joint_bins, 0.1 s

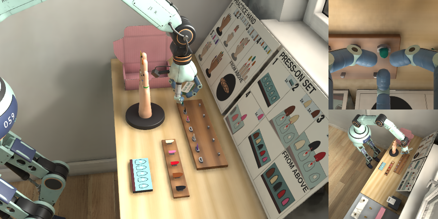R joints -15 52 71 -4 44 -57, 590 165 44, 7 2 -100, 28 96 4, 18, tips 0 -17 133, 15 9 133, -15 9 133. Torso joints 228. Camera 586 -786 747, -5 78 -62, 100 8 2

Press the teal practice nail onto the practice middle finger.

128 128 128 128 128 128 33 128 128 128 128 128 128 128 128 128 128
